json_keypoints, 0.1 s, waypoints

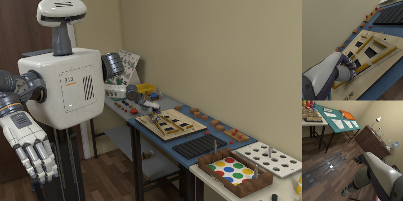R 445 -368 369, 0 0 -100, 100 0 0, 96, tips 15 -12 123, 21 106 124, 4 106 125, -13 107 122, -28 104 102. L 27 560 51, 1 12 -99, -54 -83 -11, 0, tips 15 -42 124, 24 -54 125, 6 -54 125, -10 -43 56, -22 -42 51. Base. Camera 1075 -665 751, -62 71 -34, 76 65 -5
{"right": {"points": [444.5, -368.2, 488.9, 386.5, -368.3, 368.8, 502.5, -368.2, 368.9], "thumb": [14.9, -12.0, 123.1], "index": [21.1, 105.6, 124.2], "middle": [3.9, 106.3, 125.3], "ring": [-12.6, 106.7, 121.6], "little": [-28.1, 104.4, 102.2]}, "left": {"points": [25.5, 545.3, 170.6, 21.8, 551.6, 50.4, 32.5, 568.3, 52.6], "thumb": [14.8, -42.3, 123.9], "index": [23.7, -54.0, 125.4], "middle": [6.4, -54.5, 124.8], "ring": [-9.9, -42.6, 55.9], "little": [-21.8, -41.7, 51.1]}, "base": [0.0, 0.0, 0.000]}

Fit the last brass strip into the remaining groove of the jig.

{"left": {"points": [26.1, 545.8, 165.1, 22.6, 550.2, 44.8, 33.2, 567.0, 46.8], "thumb": [23.6, -90.2, 88.0], "index": [17.0, -27.0, 109.5], "middle": [4.5, -30.5, 108.4], "ring": [-10.0, -42.8, 55.6], "little": [-21.5, -41.8, 51.2]}, "base": [-0.2, 0.1, 0.000]}
